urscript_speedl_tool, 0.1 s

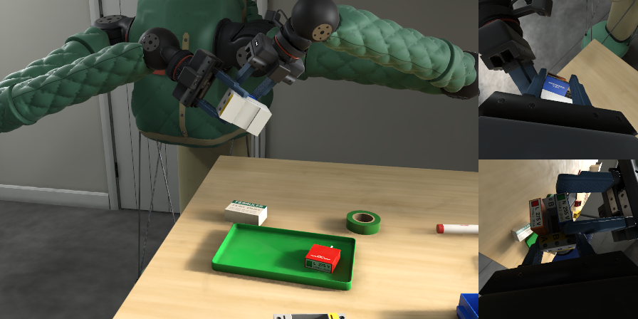R -13 250 959, 74 47 -48, 53 -85 0, 54. L 11 232 1014, -61 73 31, 78 48 41, 46. Camera 449, 0 35 94, 100 0 0

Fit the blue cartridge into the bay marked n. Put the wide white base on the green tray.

speedl(in_tool([0.000, 0.000, -0.004, 0.00, 0.00, 0.00]), a=5) # right
rq_move(154) # right
speedl(in_tool([0.018, 0.008, 0.008, -0.17, 0.04, 0.44]), a=5) # left
rq_move(176) # left
